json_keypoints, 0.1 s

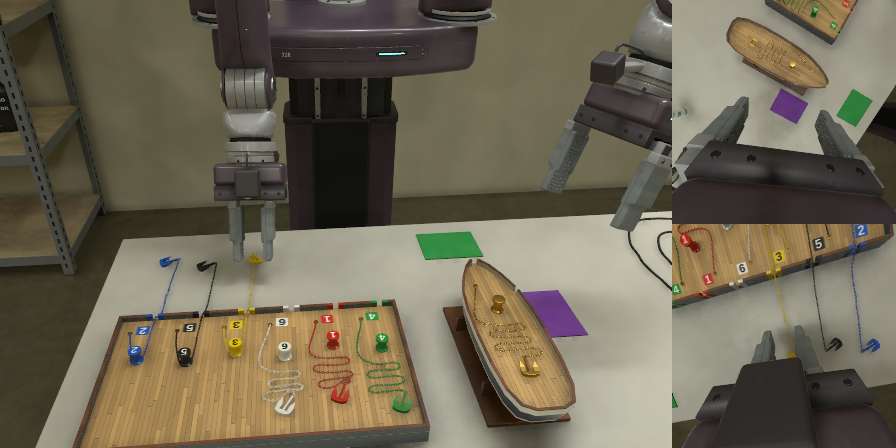R 391 -141 46, 42 -1 -91, -2 -100 0, 31. L 500 256 182, 19 -33 -93, -92 -38 -5, 94. Camera 1048 -43 493, -85 2 -52, 3 100 0
{"right": {"points": [340.4, -140.1, 154.8, 391.4, -115.7, 46.0, 390.5, -166.3, 46.0]}, "left": {"points": [477.5, 295.2, 293.1, 447.2, 234.3, 178.9, 552.7, 277.3, 185.0]}}

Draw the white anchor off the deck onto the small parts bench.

{"right": {"points": [390.5, -122.1, 166.0, 446.2, -105.4, 58.1, 438.2, -155.3, 58.0]}, "left": {"points": [478.6, 295.4, 292.5, 448.3, 234.6, 178.4, 553.7, 277.5, 184.4]}}
